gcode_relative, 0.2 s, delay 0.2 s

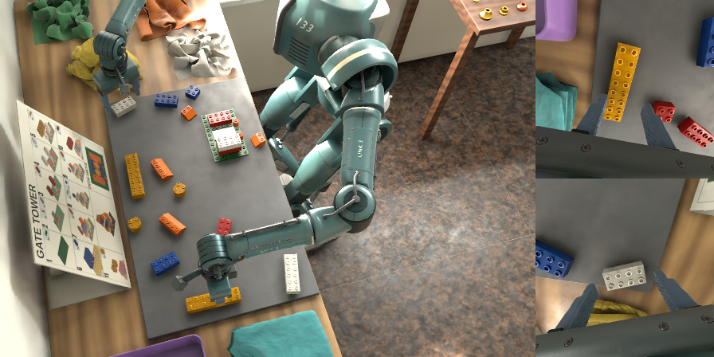R 553 -143 59, 1 1 -100, 96 29 1, 82. L 496 474 67, -1 0 -100, -13 -99 1, 50. Base. Camera 626 932 1373, -23 -45 -86, -92 38 5

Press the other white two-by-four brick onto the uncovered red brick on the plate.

T2 G91 G1 X-0.4 Y0.9 Z-0.8
